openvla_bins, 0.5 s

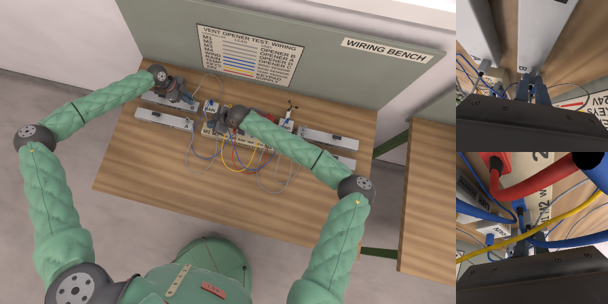R -77 -126 1279, -57 8 82, -26 93 -26, 13. L -172 -239 1316, 57 37 73, 25 -93 27, 13. Base. Camera 1265, 0 -28 -96

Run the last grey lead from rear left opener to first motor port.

127 131 136 128 130 127 0 128 131 136 129 126 127 1 128 128 128
